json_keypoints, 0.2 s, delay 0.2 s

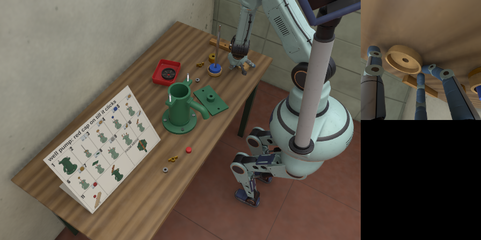R 343 -212 737, 19 -46 -87, 93 36 1, 64, tips 0 -94 142, 9 6 146, -13 8 147. Base. Camera -79 982 1897, 32 -50 -80, -84 -54 0
{"arm": {"points": [320.2, -156.4, 841.0, 303.9, -227.0, 736.6, 382.1, -196.9, 737.6], "thumb": [0.0, -94.1, 141.9], "index": [8.7, 5.8, 146.1], "middle": [-13.0, 7.6, 146.9]}, "base": [0.0, 0.0, 0.000]}

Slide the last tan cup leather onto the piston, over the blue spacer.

{"arm": {"points": [320.5, -156.7, 840.7, 310.8, -224.7, 736.3, 375.8, -199.7, 737.2], "thumb": [0.0, -78.7, 146.8], "index": [5.8, 3.7, 147.1], "middle": [-8.0, 4.6, 146.9]}}
